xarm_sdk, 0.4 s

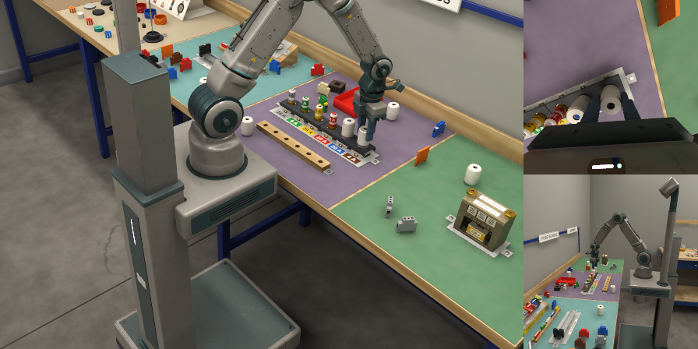R 510 -135 79, 1 -1 -100, -29 -96 0, 36. Base. Camera -608 -948 968, 52 59 -62, 77 -64 3
arm.set_servo_cartesian([510.2, -134.7, 79.5, 179.8, -0.7, -17.2])
arm.set_gripper_position(281)
base.move(0.0, 0.0, 0.0)

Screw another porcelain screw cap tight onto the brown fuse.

arm.set_servo_cartesian([508.1, -134.8, 78.4, 180.4, -0.3, -72.8])
arm.set_gripper_position(220)
base.move(-0.1, 0.0, 0.0)
